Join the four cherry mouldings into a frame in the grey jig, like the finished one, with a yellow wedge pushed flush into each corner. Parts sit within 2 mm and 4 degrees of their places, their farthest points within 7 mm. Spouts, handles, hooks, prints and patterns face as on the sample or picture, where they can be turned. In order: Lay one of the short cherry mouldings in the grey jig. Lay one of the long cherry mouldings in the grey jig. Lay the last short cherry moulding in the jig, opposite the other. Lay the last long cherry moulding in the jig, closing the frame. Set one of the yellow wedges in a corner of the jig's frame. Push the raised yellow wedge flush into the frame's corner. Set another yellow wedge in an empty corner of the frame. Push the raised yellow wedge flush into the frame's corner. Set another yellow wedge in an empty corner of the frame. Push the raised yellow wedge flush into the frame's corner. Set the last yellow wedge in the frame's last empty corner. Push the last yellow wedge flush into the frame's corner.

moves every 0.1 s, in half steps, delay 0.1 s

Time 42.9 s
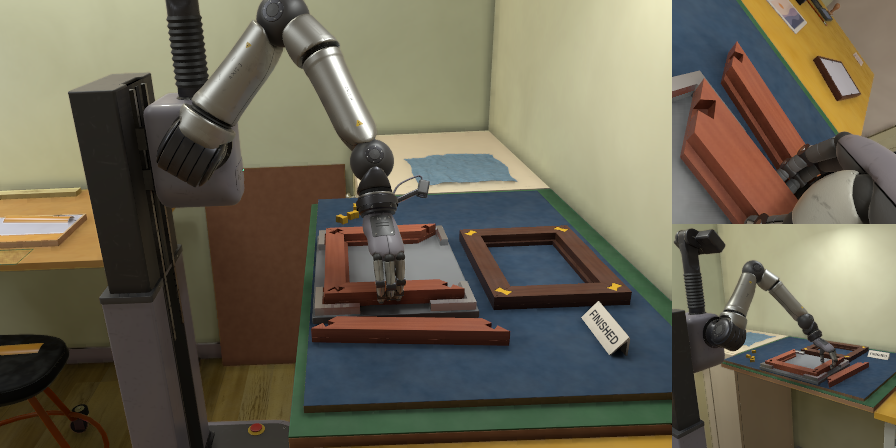C522 R515615454501600504509504400029t515519606i517562605m503560605r490569602e474516514

hold
hold
Rt498505498i500499500m500501500
Rt499502499m500500501
R500494503t501500500i500500499m500499500
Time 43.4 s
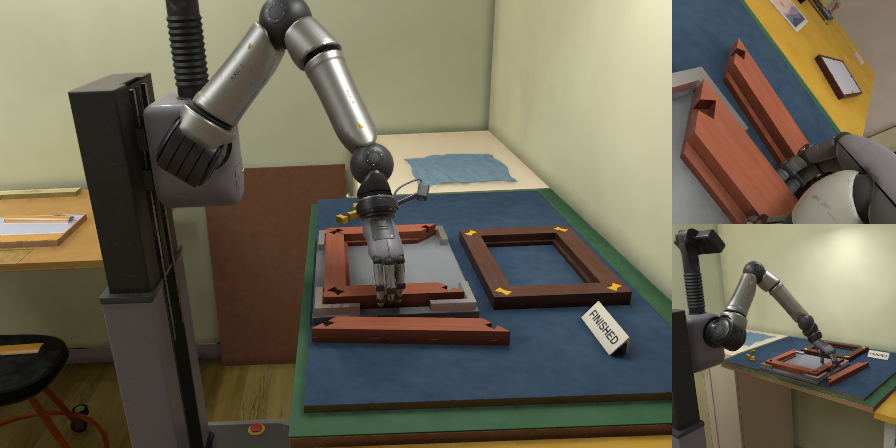C522 R515616454502600504509504400031t515519606i517562605m503561605r490569602e475517514

R498486501t500499501i500501500m500501500r500502500
R500470494t500498500i500503500m500502499r500504500e480482486
R503456482500504500500t500497499i500504500m500504499r500505500e475476477
R507454459497510500500t499489498i500509500m500509500r500509500e486484465
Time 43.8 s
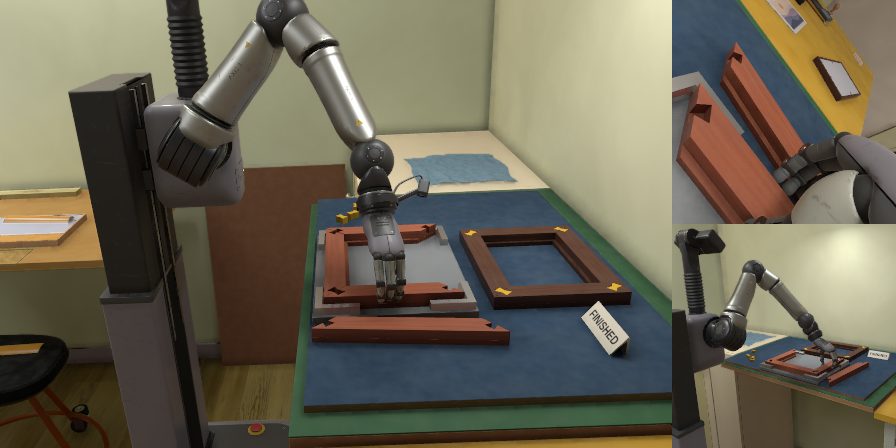C522 R515613454502600504509504400035t515516606i517564605m503563605r490571602e474516514

R512464434496518501500t499492499i500505500m500506501r500505500
R516484418494522502500t498495499i500501500m500502500r500501500
R517504412495524504500t499500500m500499500r500496500
R516522426497520503500t499502500r500494500
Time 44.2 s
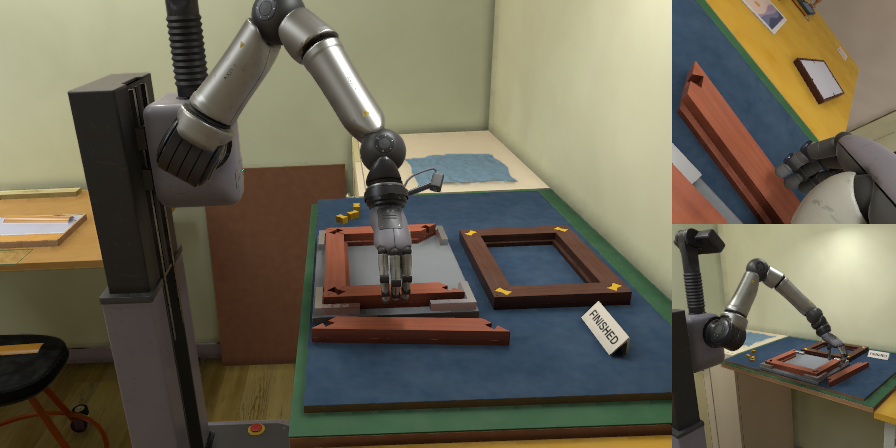C522 R517608443501600502499502400048t513508605i517569605m503569605r490577603e473515507

R510532447496514501500r500493500
R507530471
R501520489497504500500
hold
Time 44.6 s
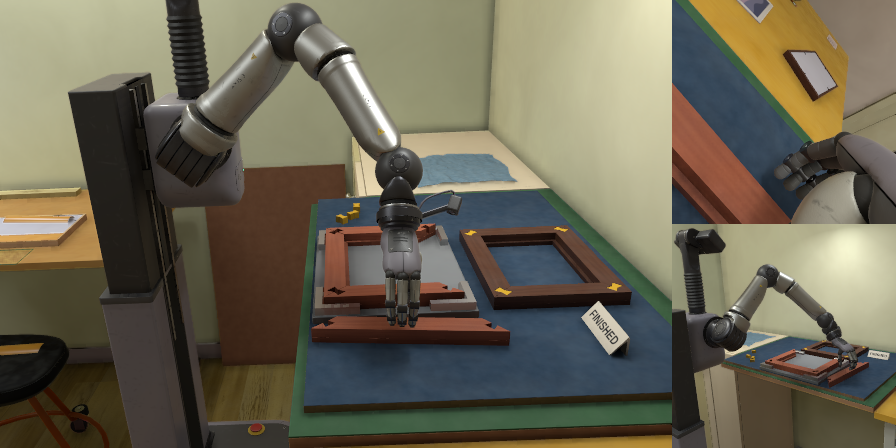C522 R519613434500600500491500400046t513510605i517569605m503568605r490569603e480521500

hold
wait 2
R500502503500498500500
R500508503
R500518503500496500500
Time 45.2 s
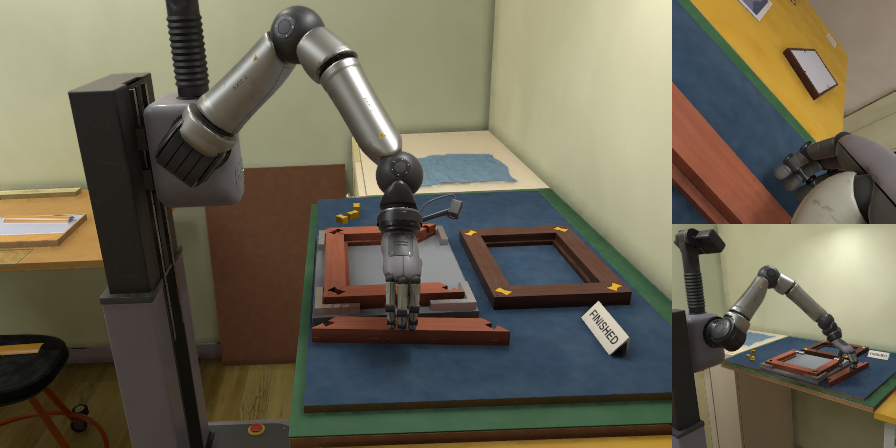C522 R519614434500600500490500400046t513510605i517569605m503568605r490569603e481522500

R498524501
R498524501500496500500
R498518501
hold
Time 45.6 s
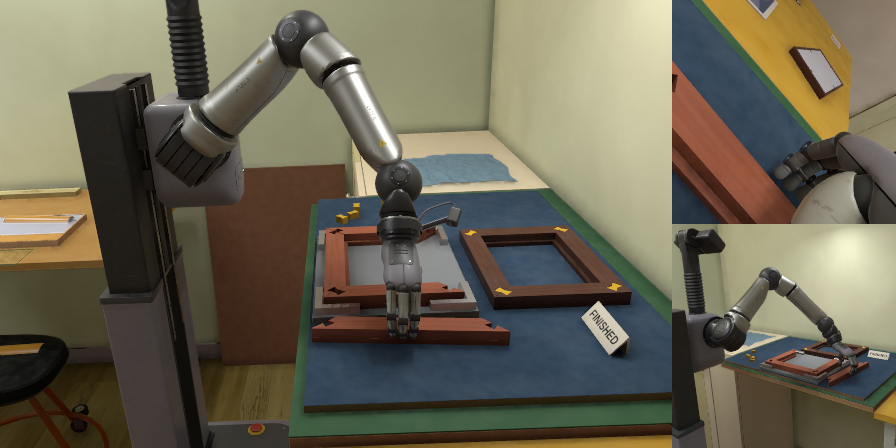C522 R519618434500600500492500400046t513510605i517569605m503568605r490569603e483524500

hold
hold
hold
Rt501512500i500492500m500493500
Rt501514500
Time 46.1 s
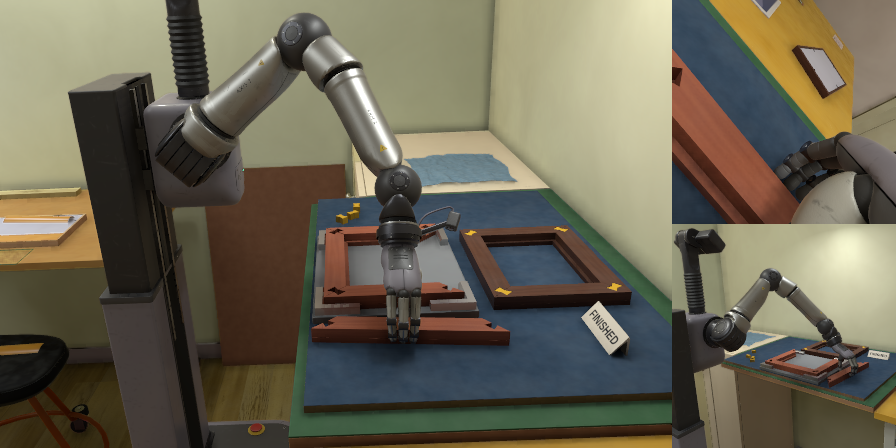C522 R519619434500600500493500400046t513510605i517569605m503568605r490569603e483525500

hold
Rt501511499
Rt502514498i501496500m500497500
Rt502518496i501494500m500495500
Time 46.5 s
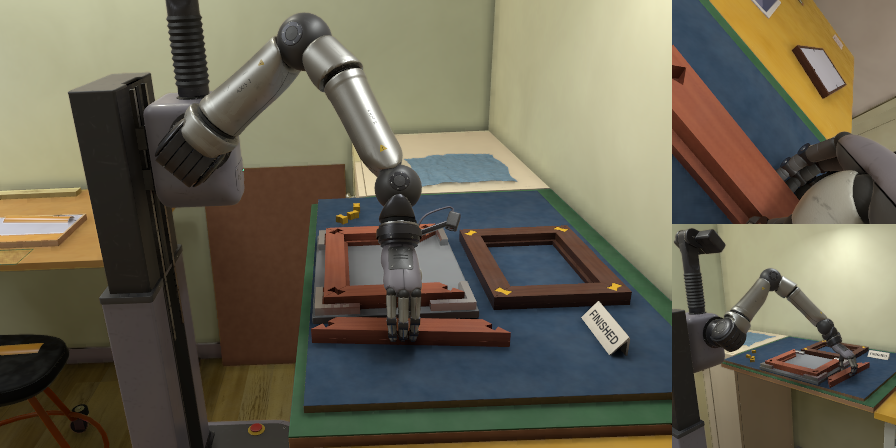C522 R519619434500600500493500400031t514519605i517563605m503563605r490569603e483525500

Ri501491499m500492499
Rt501516496i500488498m500490498
Rt500515496m500488497
R500500503t499515496
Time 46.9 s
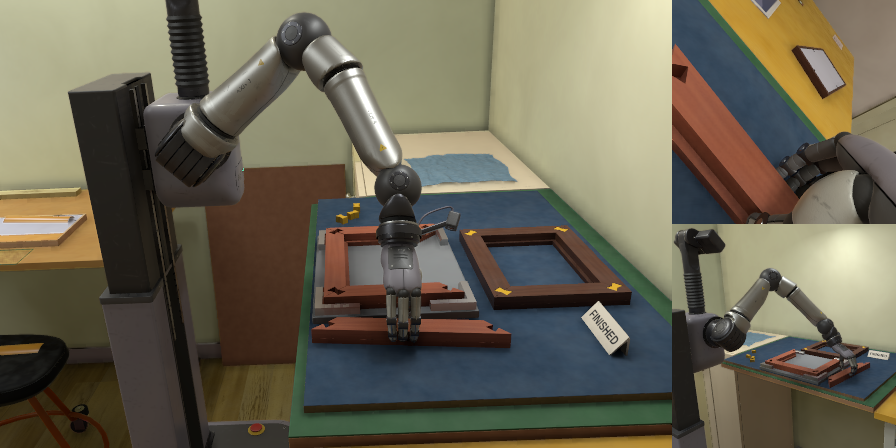C522 R519619434500600500493500400029t515521605i519564606m503563606r490569603e483525500

hold
hold
R498494504
R500486503
R500468503
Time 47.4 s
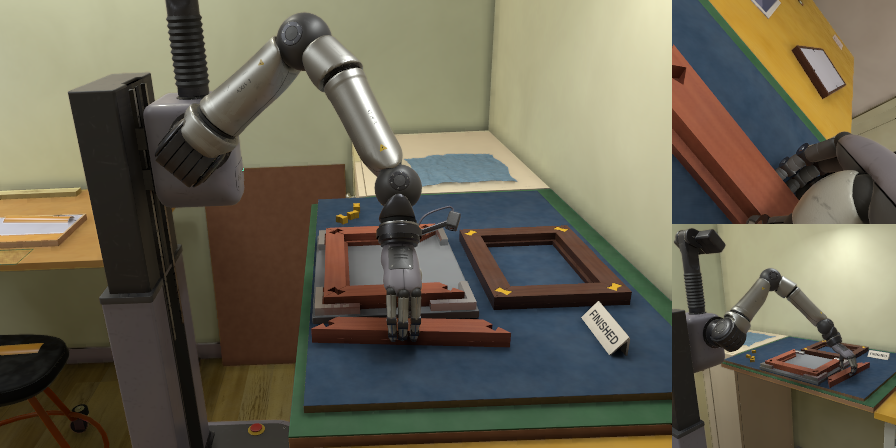C522 R519619434500600500493500400029t514520606i518562606m503562606r490569603e483525500

R500448503500498500500
R502436511499490498500
R505436525500478500500
R515450548500456500500
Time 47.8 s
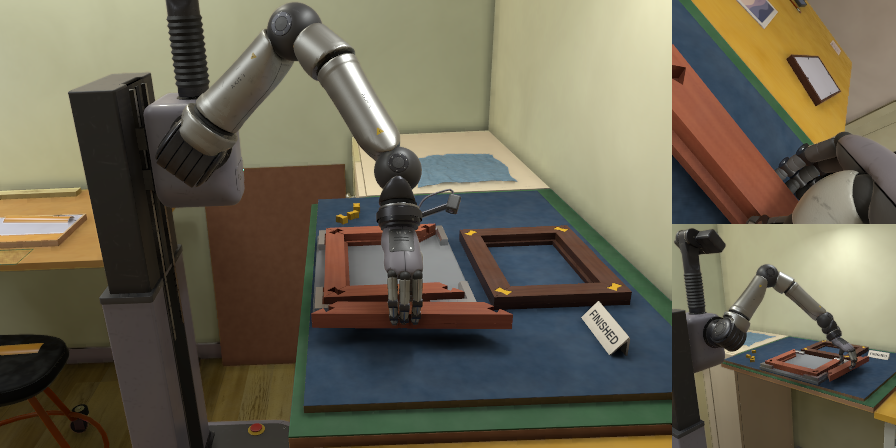C522 R519611434500600500496500400029t514520606i518562606m503561606r490569603e480521501

R523466570500438500500e452458518
R529482589500420500500e452462518
R533492600500410500500e455466512
R536496606500404500500e457472502
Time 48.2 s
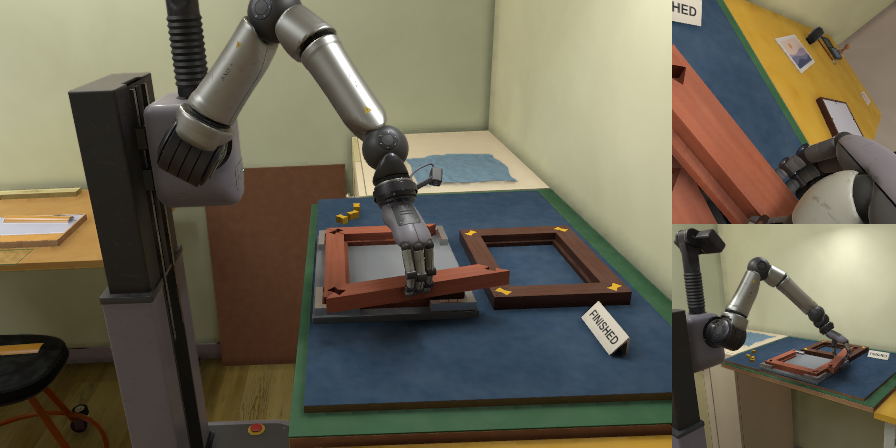C522 R523606446500600500532500405029t514520606i518562606m503561606r490569603e472514504

R536498606500402500500
R536498606502400499500
R536498606502400499500
R537498608502402499500
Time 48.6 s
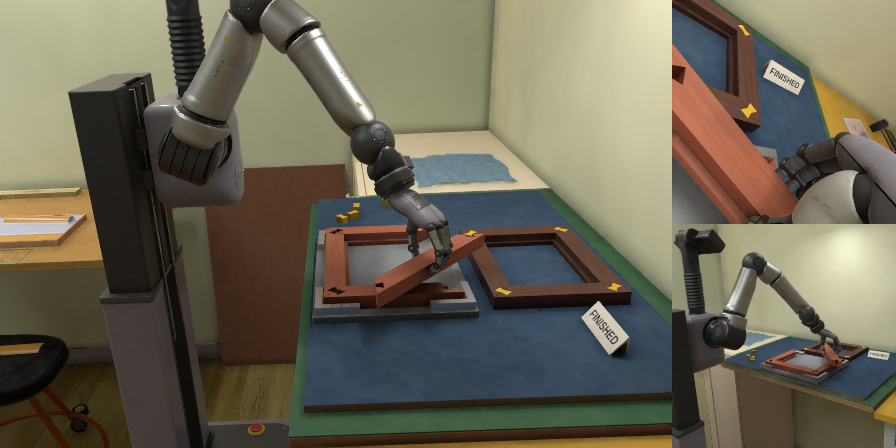C522 R529606461499600500573500432029t514520606i518562606m503561606r490569603e465509503

R536498604502404499500
R534502592502414499500
R528506576502428499500
R519510553500452497500
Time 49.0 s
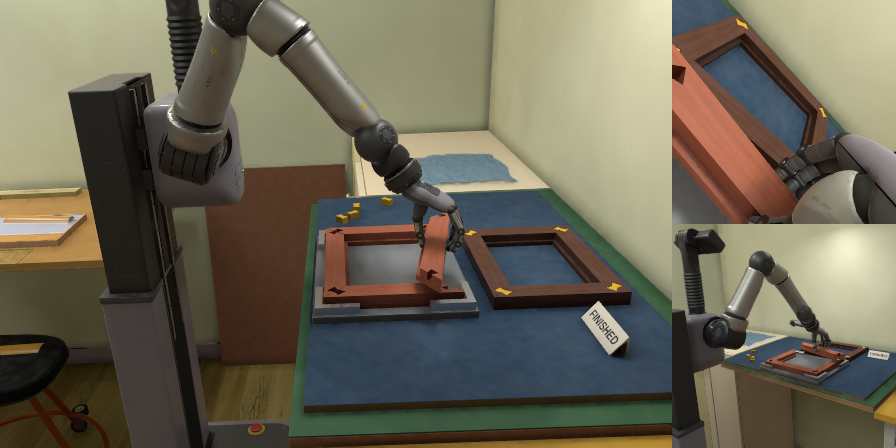C522 R535606478499600500598501481029t514520606i518562606m503561606r490569603e460509488

R512510532499472498500
R504506517500486500500
R501502510
hold
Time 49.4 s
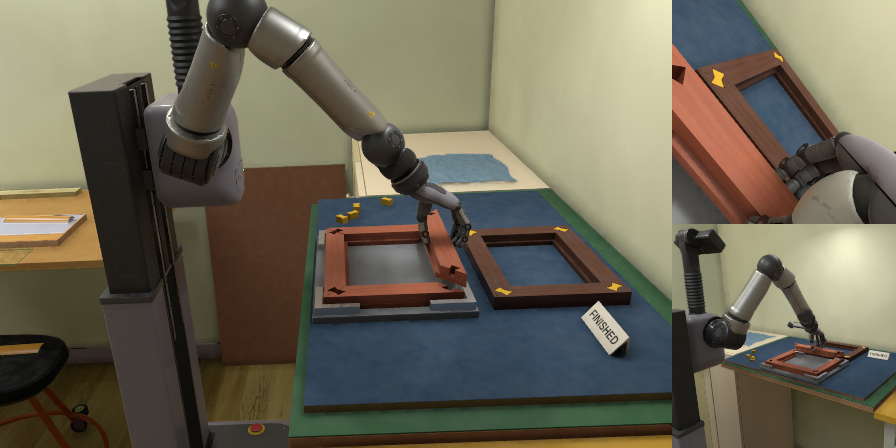C522 R538608485500600500600500505029t514520606i518562606m503561606r490569603e461513478

hold
hold
R500498503
hold
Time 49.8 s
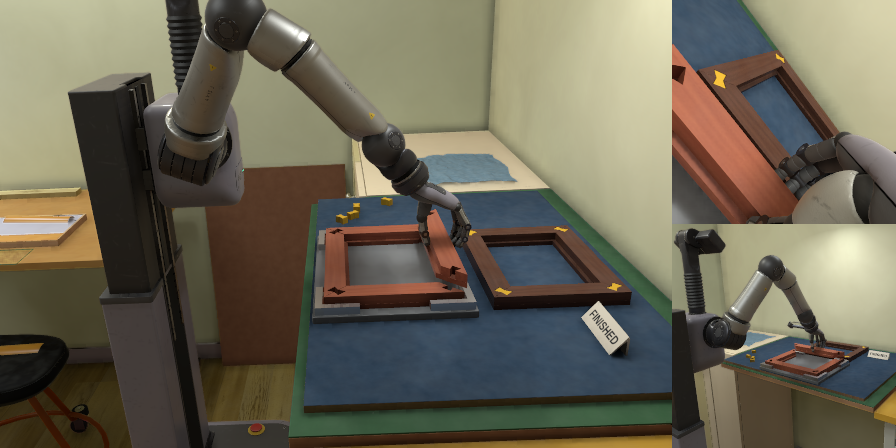C522 R538608485500600500600500505029t514520606i518562606m503561606r490569603e460513477

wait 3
R501502502
R503506503497502500500
R503510503
R501512504497502500500
